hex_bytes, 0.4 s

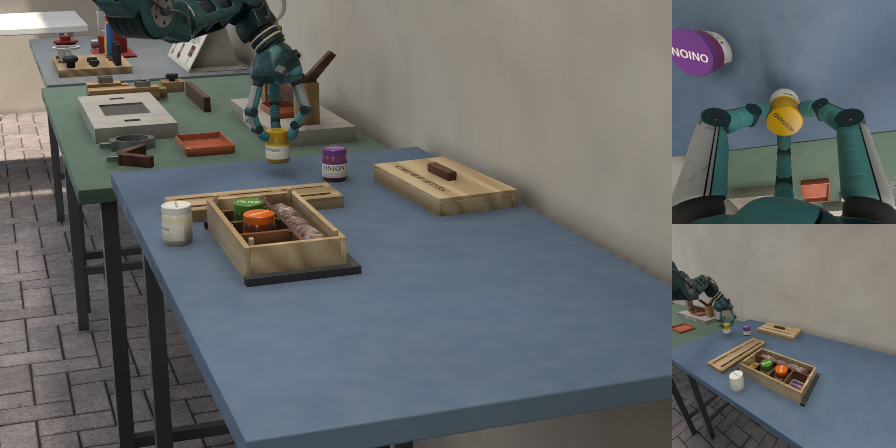R -115 411 2024, -1 100 0, -93 -1 38, 38, tips 0 -27 152, 24 14 152, -24 14 152. Base. Camera 491, -1 28 96, 100 2 0

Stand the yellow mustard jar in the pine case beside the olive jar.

B497165E28067F1903D76800800800800800800800800800800800800
